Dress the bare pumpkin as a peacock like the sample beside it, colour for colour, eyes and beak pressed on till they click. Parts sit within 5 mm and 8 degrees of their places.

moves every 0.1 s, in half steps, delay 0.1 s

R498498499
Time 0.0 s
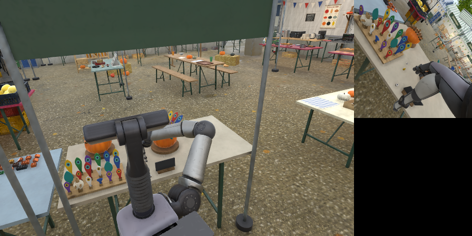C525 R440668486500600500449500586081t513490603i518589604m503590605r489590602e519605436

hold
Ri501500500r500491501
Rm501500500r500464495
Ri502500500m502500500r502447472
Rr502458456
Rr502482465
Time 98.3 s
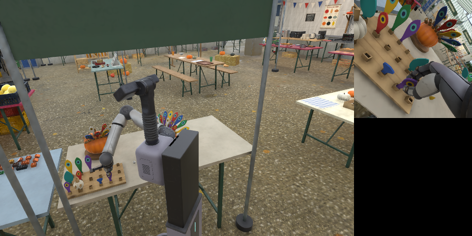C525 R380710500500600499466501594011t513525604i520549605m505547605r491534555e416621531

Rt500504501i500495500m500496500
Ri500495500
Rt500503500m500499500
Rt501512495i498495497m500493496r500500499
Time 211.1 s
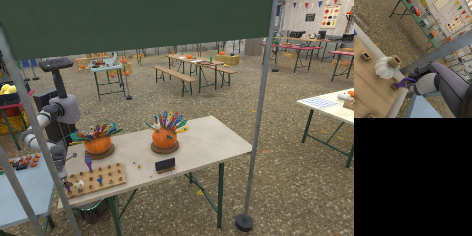C525 R324706480500600500534500406000t512533604i520544605m506545604r491534552e249658539

R495396527506478513500r500500498e494478498
R493392545510462521500
R489400562515446528500r500501498
R488410571518438531500
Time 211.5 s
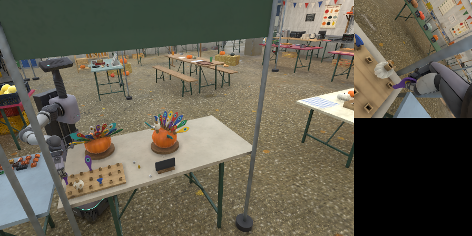C525 R322689485491600503547507412000t512533604i520544605m506545605r491534550e248653538

R486420574518434531500
R488426575518432531500r500501498
R488428575518430528500
R488430575519430526500
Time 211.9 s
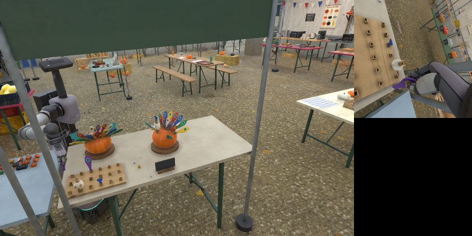C525 R320675498471596507574526439000t512533604i520544605m506545605r491535548e250649538

R486434574519428522500
R487438572520428517500e515468502
R487442572522428514500e511462502
R488446571521428511500e505460503
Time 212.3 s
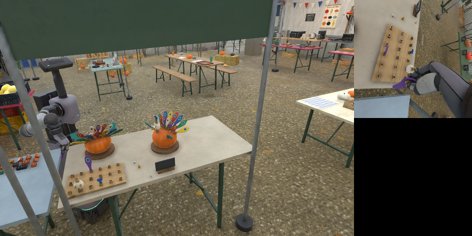C525 R317664510458591501588542479000t512533604i520544605m506545605r491536547e253644538

R487450570522426507500e502464504
R487456570522426502500e498466503
R488460568523428498500e495468504
R489464569522428495500e492466505
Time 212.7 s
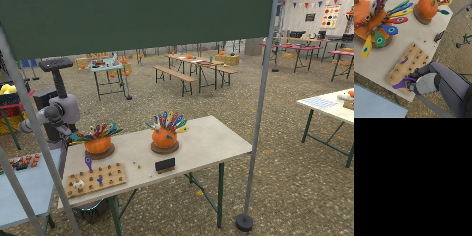C525 R315656522455589493586545524000t512533604i520544605m506545605r491536547e252637539

R491468567524428492500e490474505
R489474566524428489500e494488501
R490478565524430484500
R491484563526432481500
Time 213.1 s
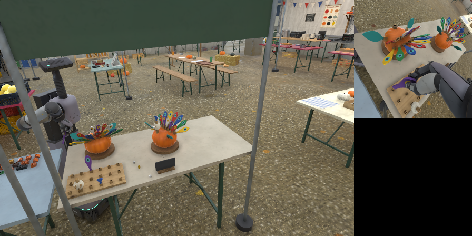C525 R313650533465593488569534564000t512533604i520544605m506545605r491536547e251634539

R491486563527432477500
R491488563528434475500
R492490561527436472500
R492494561528436470500
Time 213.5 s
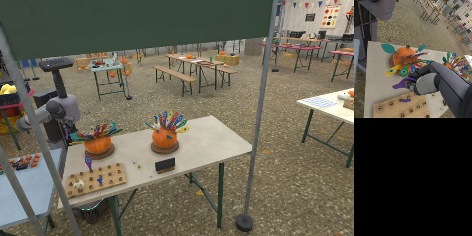C525 R312648544483598492540514591000t512533604i520544605m506545605r491536547e250636539

R492496561529438466500
R492496561530440464500
R493498560532442461500
R495502561532444461500
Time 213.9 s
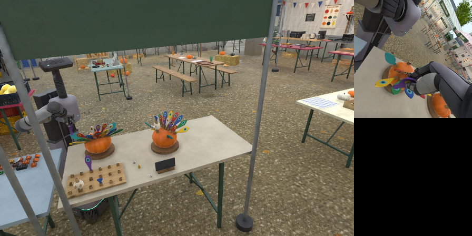C525 R312648554503600506504493600000t512533604i520544605m506545605r491536547e247638539

R498514563532446461500
R502526565531448463500e492526497
R511548569527454465500e499530497
R518564568523462472500
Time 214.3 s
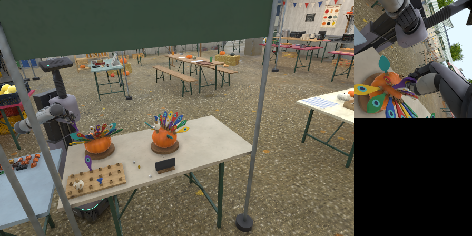C525 R312650564519595526472480594000t512533604i520544605m506545605r491536547e246641538

R520572558516474479500
R521566546
R516552531504494493500t506532482
R512538522
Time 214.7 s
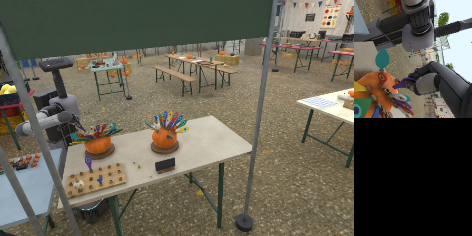C525 R316662576526588541453475584000t512533604i520544605m506545605r491536547e247646538

R508526514
R505516510
R503508507
hold
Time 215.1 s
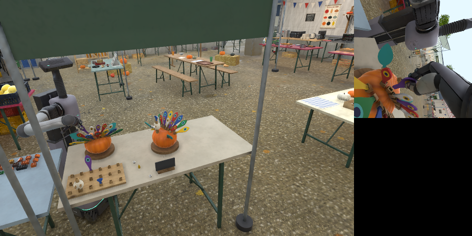C525 R317667578527587541452475584000t513533604i520544605m506545605r491536547e248646538

R501500503
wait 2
R501502503499502502500
R504504505500506504500
R506508506498510506500
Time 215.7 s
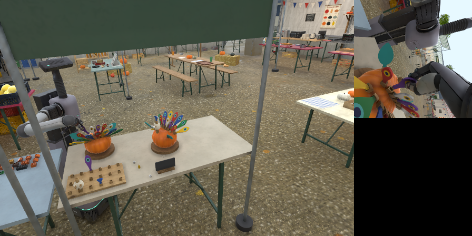C525 R317667578527587541452475584000t513533604i520544605m506545605r491536547e248646538

R507510507501512506500
R507510507500508504500
R505510508
R505510508
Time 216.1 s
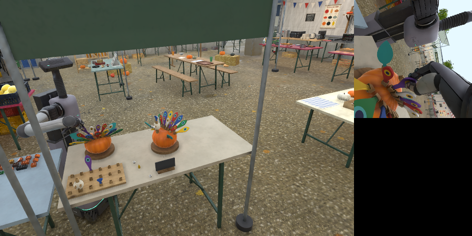C525 R318669579526588539458473587000t513533604i520544605m506545605r491536547e248647538

R505512508
R505512508
R504512509
R504512509
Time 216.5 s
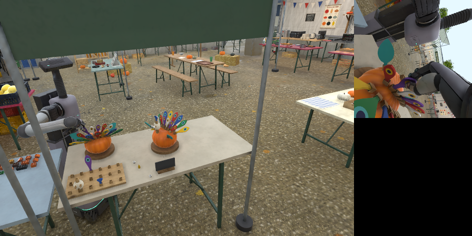C525 R319671580526588539458474587000t513533604i520544605m506545605r491536547e248647538

R502512508
R503512507
R503510507
R503508507
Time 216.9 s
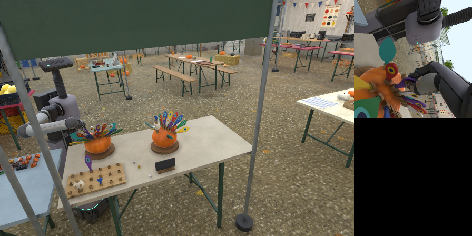C525 R320674581526588539458474587000t513533604i520544605m506545605r491536547e249648538

hold
hold
R502502504t505526487i496487494m498487493
R502504504t502511496i499495498m499495498
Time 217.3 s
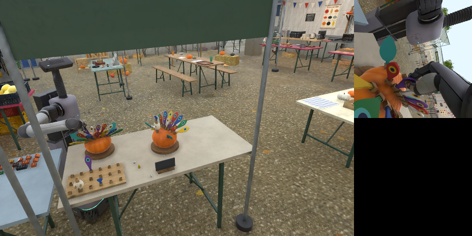C525 R320675581526588539458474587000t513533604i520544605m506545605r491536547e249648538

Rt500499500i502500500m501501500
R501502503t500498500i504501500m502502500
R501500503t500497500i501502500m501503500
R500496500t500497500i500504500m501504500
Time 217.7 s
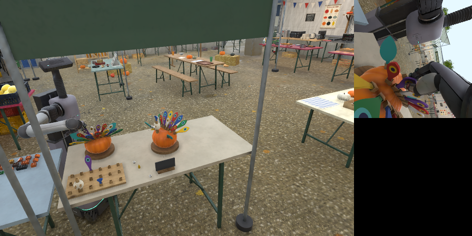C525 R320675581526588539458474587003t513531604i520546606m506547605r491536547e249648538

R498492499t500490500i500512500m500511500r500499503
R498490499t500489500i500513500m499511500r500499504
R495484497t500492500r500499505
R493474493r500499505
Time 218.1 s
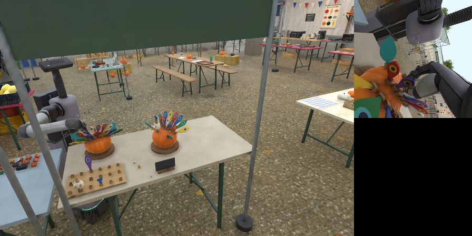C525 R320674581526588539458474587025t513521604i520558606m506558605r491535550e249648538

R487454483499502502500
R484438473500504504500
R488438474498510511500r500500501
R496448476497518517500
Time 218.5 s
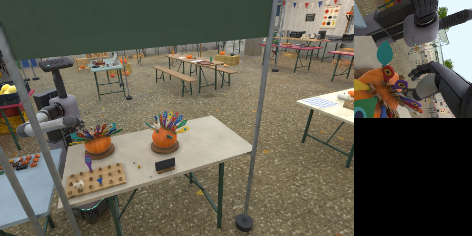C525 R318666577525589539460473588029t513519604i520560606m506560605r491534555e247645538

R508466484493528526500
R517480487490536534500
R526490488488544542500
R530492486487548546500e528494501
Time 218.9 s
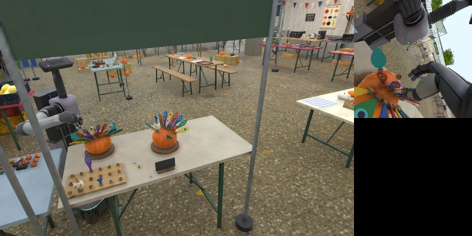C525 R318661574518593533476472593029t513519604i520560606m506560605r491534555e248644538

R532492483488552549500
R532492483488556549500
R532492480486558548500
R530492479484558547500
